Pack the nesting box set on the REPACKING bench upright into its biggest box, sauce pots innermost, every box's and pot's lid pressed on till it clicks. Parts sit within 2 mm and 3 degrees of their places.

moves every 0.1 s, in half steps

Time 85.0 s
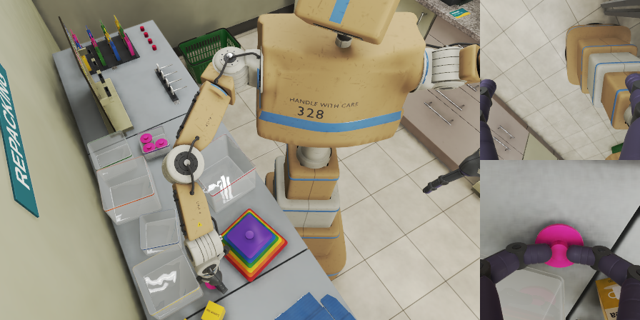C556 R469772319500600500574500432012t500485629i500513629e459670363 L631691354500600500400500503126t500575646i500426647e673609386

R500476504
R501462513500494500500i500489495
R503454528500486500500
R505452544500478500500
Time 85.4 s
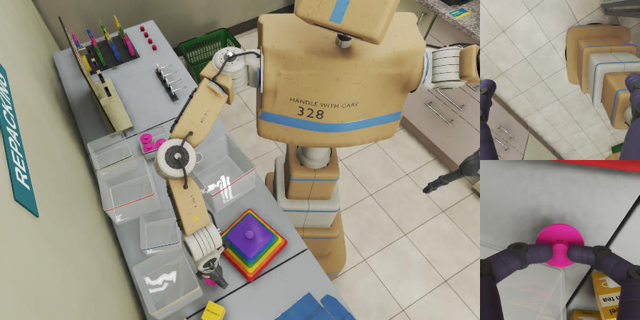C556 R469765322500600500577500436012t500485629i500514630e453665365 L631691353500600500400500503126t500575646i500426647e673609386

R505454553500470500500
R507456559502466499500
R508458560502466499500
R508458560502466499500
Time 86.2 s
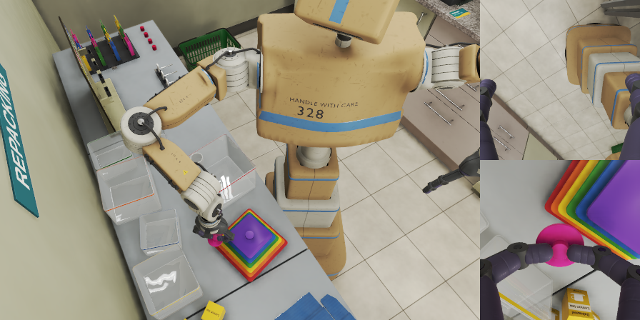C556 R472746346500600499598500481012t500485630i500514630e436651377 L631691354500600500400500503126t500575646i500426647e673609386

R509458562502466499500
R508458560502466499500
R507458559503466501500
R507460556503468501500e493466516
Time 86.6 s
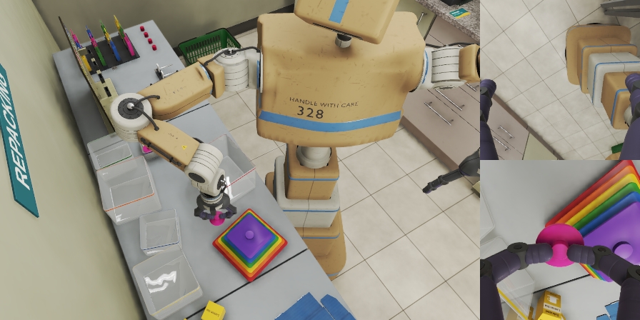C556 R474737359500600499600500507012t500485630i500514630e431647383 L631691354500600500400500503126t500575646i500426647e673609386

R508462553502470499500e497462515
R508468544502476499500
R505476532503482501500
R502486520503490501500
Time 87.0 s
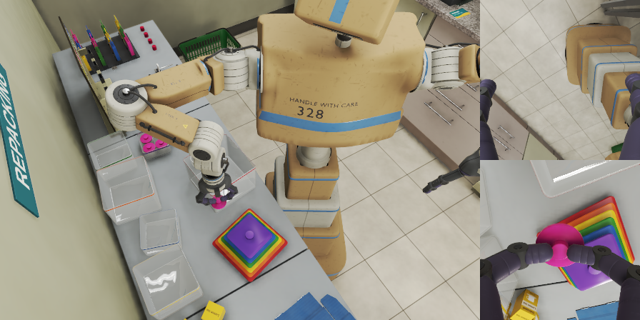C556 R475731369500600500597500526012t500485630i500514630e430641386 L631691354500600500400500503126t500575646i500426647e673609386

R502494508500496500500
Re503492498
hold
hold
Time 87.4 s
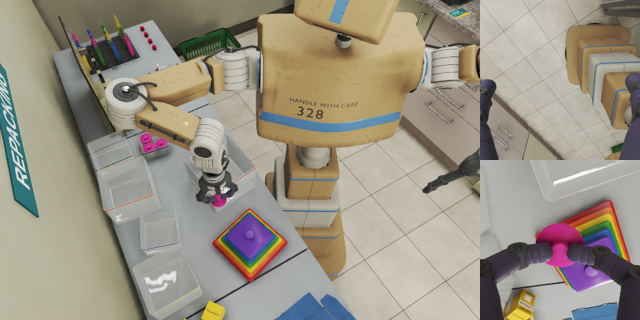C556 R475731370500600500596500528012t500485630i500514630e430640386 L631691354500600500400500503126t500575646i500426647e673609386

hold
B500500497
B499498487
B497496472
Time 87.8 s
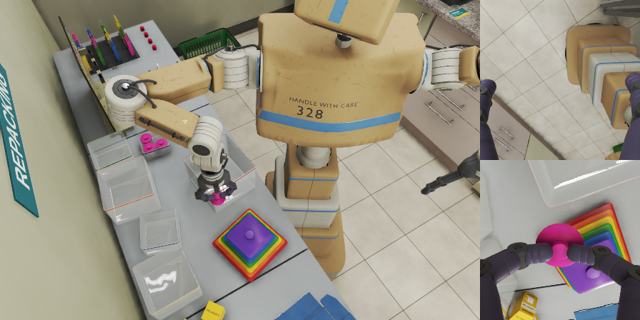C556 R474730372500600500597500525012t500485630i500514630e429640389 L628691352500600500400500506126t500575646i500426647e672609385

R498498504 B495495458
B494494448
B493492438
B493492433
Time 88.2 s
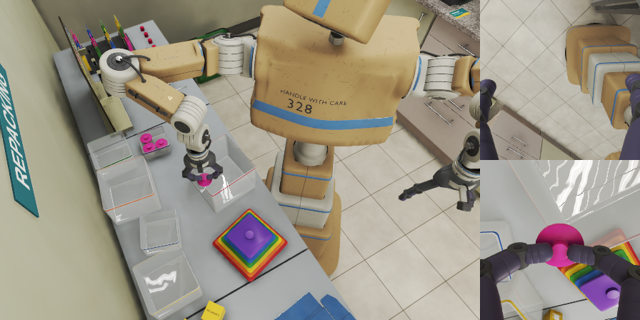C556 R462730391500600500600500508012t500485630i500514630e422640412 L611691344500600500403500523126t500575646i500426647e661609370

B492491427
B492491430
B492492432
B493493437
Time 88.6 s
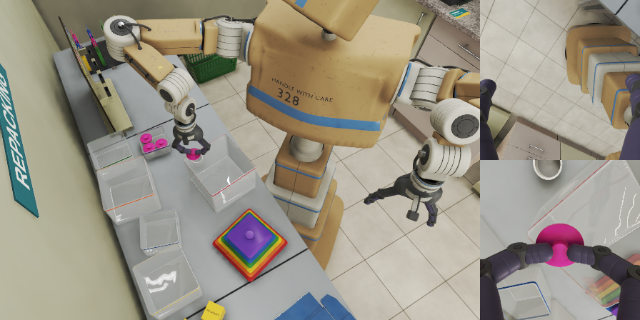C556 R452731416500600500599500487012t500485630i500514630e417640445 L588691339500600500410500543126t500575646i500426647e642609354

B494493447
B496495460
B497497472
B499498487
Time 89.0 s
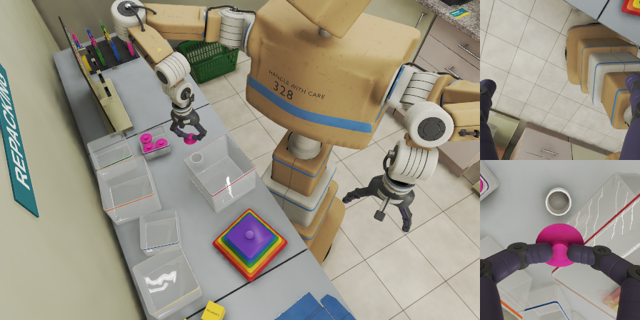C556 R449731429500600500597500476012t500485630i500514630e418640466 L575691338500600500415500553126t500575646i500426647e629609345

hold
hold
hold
hold
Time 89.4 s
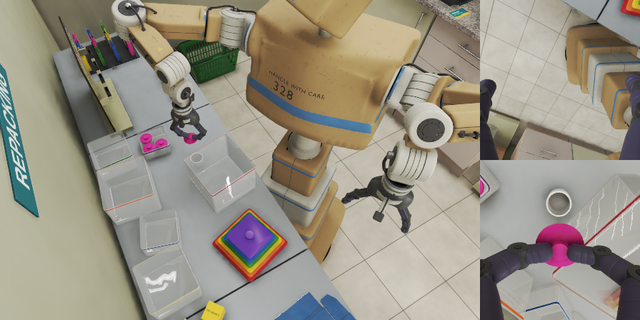C556 R449731429500600500597500476012t500485630i500514630e418640467 L575691338500600500415500553126t500575646i500426647e629609345

R501488503
R501480503500498500500
R502492504500492500500
R502510504500486500500i500488493
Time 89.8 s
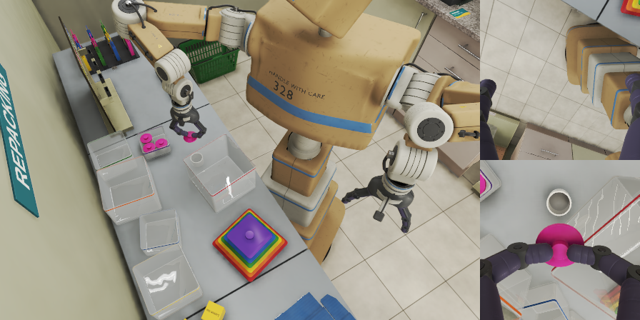C556 R449729430500600500598500480012t500485630i500514630e418639467 L576691338500600500415500553126t500575646i500426647e629609345

R502526505500478500500
R502536508500470500500
R502540508500468500500
R501542507500466500500
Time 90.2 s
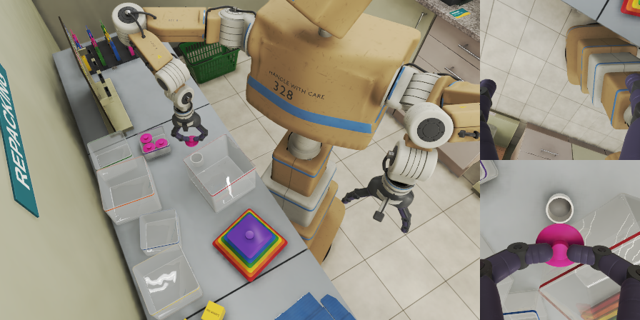C556 R449738431500600500600500502012t500485630i500514630e417644466 L575691338500600500415500553126t500575646i500426647e629609345

R502542508500466500500
R501542510499468502500
R502538508499472502500
R502534505500478500500
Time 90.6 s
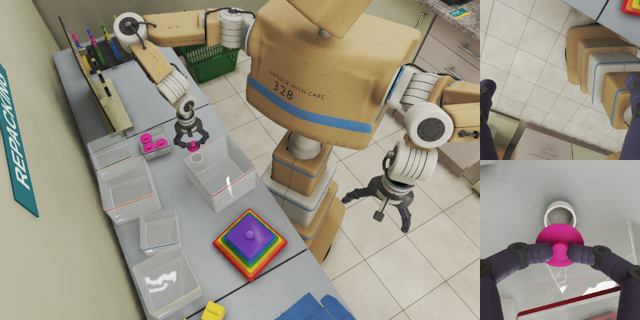C556 R449747432500600500597500525012t500485630i500514630e417650465 L575691338500600500415500553126t500575646i500426647e629609345

R501544503500486500500
R501554503
R502548501
R502534501
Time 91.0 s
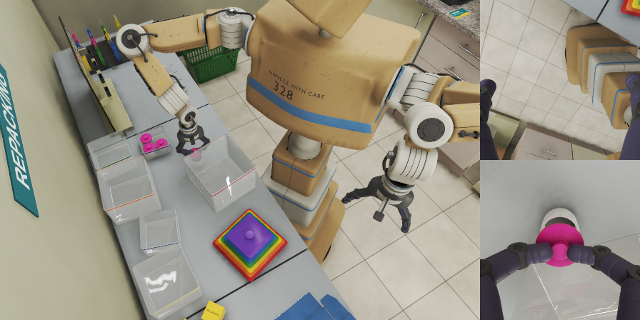C556 R449758432500600501596500529012t500485630i500514630e417657463 L575691338500600500415500553126t500575646i500426647e629609345

R501516503
R502504504
hold
hold
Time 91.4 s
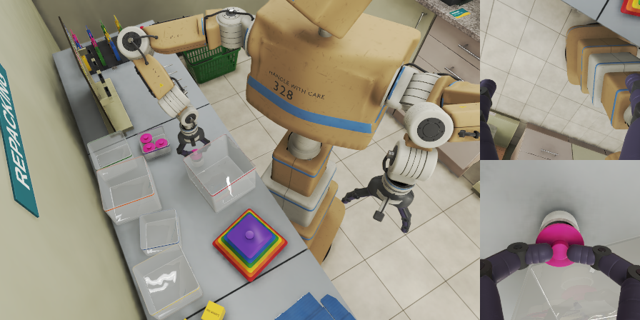C556 R449760433500600501596500529012t500485630i500514630e417659463 L575691338500600500415500553126t500575646i500426647e629609345

R502488501
R502480501
R502484501500498500500
hold
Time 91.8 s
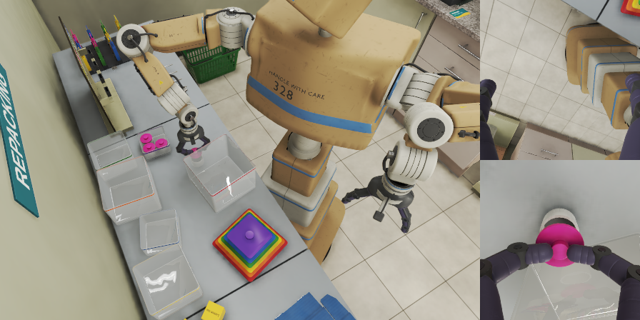C556 R449757433500600500596500529012t500485630i500514630e417657463 L575691338500600500415500553126t500575646i500426647e629609345

R502506501
R502514501
R501510503
hold
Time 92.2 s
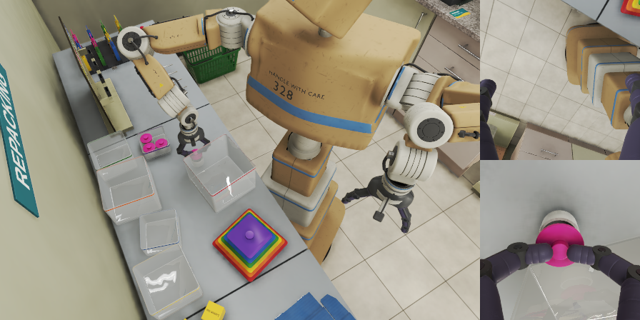C556 R449759433500600501596500529012t500485630i500514630e417659463 L575691338500600500415500553126t500575646i500426647e629609345

hold
hold
R503508499
R503520499
R502522501
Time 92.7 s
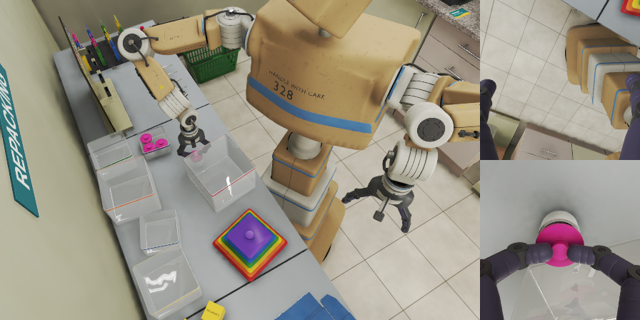C556 R449762432500600501596500529012t500485630i500514630e417660462 L576691338500600500415500553126t500575646i500426647e629609345

R502518501
R502514501497502501500
R501512503
R501518503500500500500t500506498
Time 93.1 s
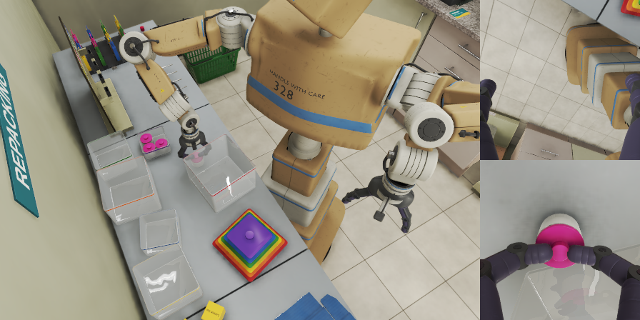C556 R449765432499600499596501529012t500485629i500514629e418663462 L576691338500600500415500553126t500575646i500426647e629609345

R501520503
R501524503
R501526503
R501526503t500507500i500488498
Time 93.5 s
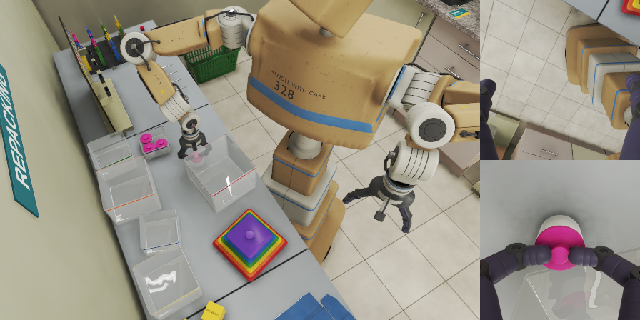C556 R449766432499600500596501529013t500485626i500515626e418663462 L576691338500600500415500553126t500575646i500426647e628609345

hold
hold
R501512503
R501498503
R501482503
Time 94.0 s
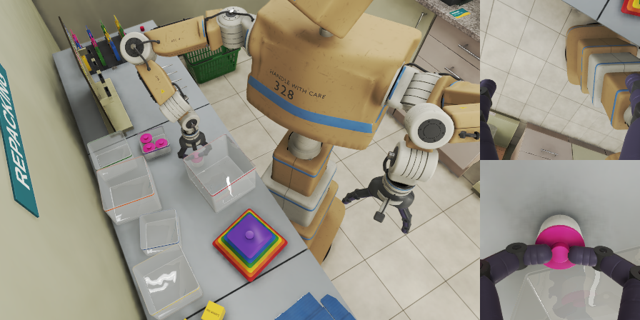C556 R449765432500600500596500529013t500485628i500514628e418663462 L576691338500600500415500553126t500575646i500426647e628610345

R499466506500502500500
R483450518500510500500t500507496i500488494
R463442529500520500500
R443446544500528500500
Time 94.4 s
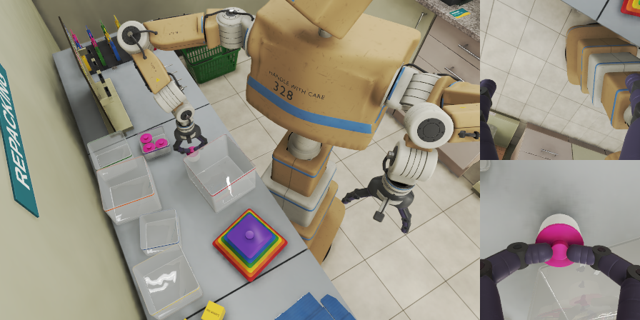C556 R445756435500600500598500522012t500485630i500514630e416657471 L576691338500600500415500553126t500575646i500426647e629609345

R432454551500534500500
R427462553500536500500
R424470553502536501500
R428482554502536501500
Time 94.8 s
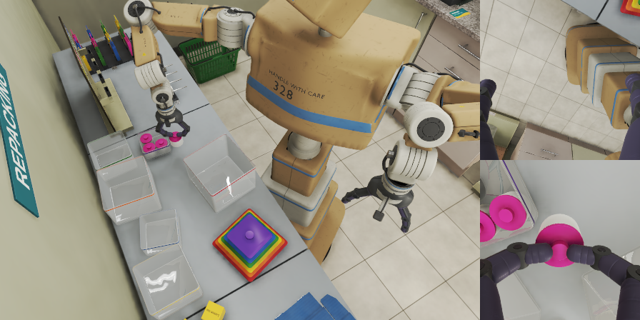C556 R428748447500600500600500495012t500485630i500514630e419654493 L575691338500600500415500553126t500575646i500426647e629609345

R429488552501536503500
R432496551501534503500
R437502547502532501500
R453504535502524501500
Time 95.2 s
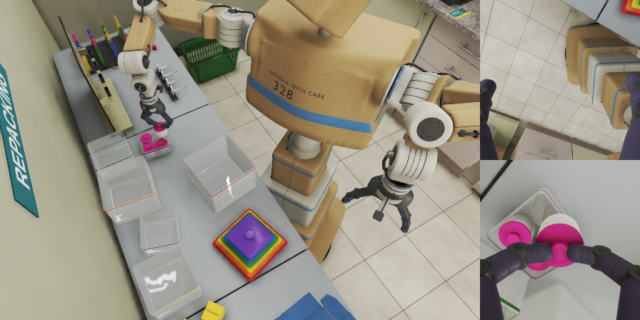C556 R413747458500600500595500469012t500485630i500514630e423656505 L575691338500600500415500553126t500575646i500426647e629609345

R468500523501516503500
R486498513501508503500
hold
hold
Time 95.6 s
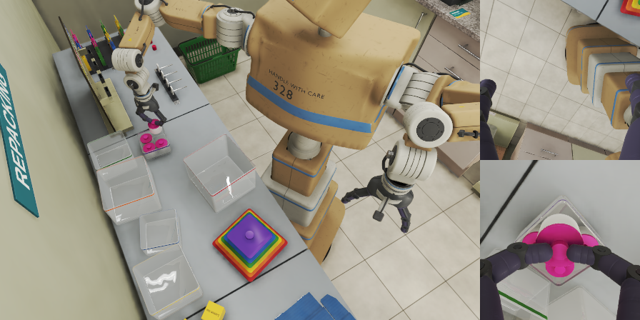C556 R408748461500600500592501462012t500485630i500514630e424656506 L575691338500600500415500553126t500575646i500426647e629609345

hold
hold
hold
hold
hold
hold
Ri500487493
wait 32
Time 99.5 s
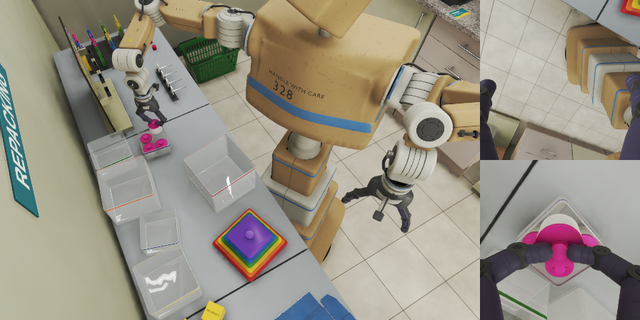C556 R408748461499600501593501462012t500485630i500514630e424656506 L575691338500600500415500553126t500575646i500426647e629609345

R502508497
R503520495498502499500
R504520498
R505518503500500500500
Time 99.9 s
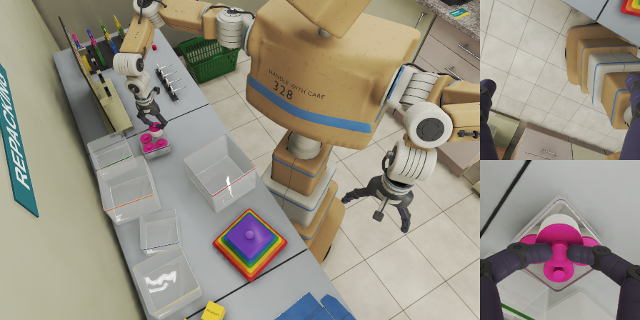C556 R409752460500600500592500461012t500485630i500513630e423656505 L575691338500600500415500553126t500575646i500426647e629609345

R505522503
R503528502
R502532501
R502530501
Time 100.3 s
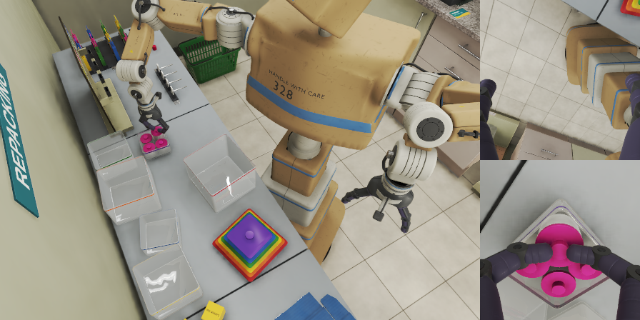C556 R409759461500600500592500461012t500485630i500513630e422657502 L575691338500600500415500553126t500575646i500426647e629609345

R502522501
R502514501
R503506499
hold
